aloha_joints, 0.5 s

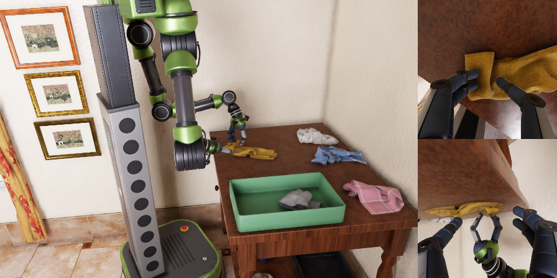R joints -69 -39 117 -67 -77 -16, 319 -64 823, 69 46 -56, -55 84 0, 89, tips 0 -54 145, 12 52 147, -12 53 146. L joints -23 2 100 28 -80 127, 454 14 801, -2 8 -100, 23 -97 -8, 30, tips 0 24 145, 12 -23 147, -12 -23 147. Torso joints 629. Base. Camera -327 -1252 1542, 39 81 -43, 89 -46 -5
[-0.406, 0.033, 1.742, 0.491, -1.399, 2.218, 0.24, 0.000, 0.024, 0.145, 0.012, -0.023, 0.147, -0.012, -0.023, 0.147, -1.209, -0.673, 2.040, -1.161, -1.349, -0.285, 0.71, 0.000, -0.054, 0.145, 0.012, 0.052, 0.147, -0.012, 0.053, 0.146, 0.629, 0.000, 0.000, 0.000]

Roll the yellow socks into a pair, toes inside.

[-0.303, -0.039, 1.851, 0.642, -1.397, 2.131, 0.24, 0.000, 0.024, 0.145, 0.012, -0.024, 0.147, -0.012, -0.023, 0.147, -1.210, -0.673, 2.040, -1.161, -1.350, -0.285, 0.71, 0.000, -0.054, 0.146, 0.012, 0.053, 0.147, -0.012, 0.053, 0.147, 0.629, 0.000, 0.000, 0.000]
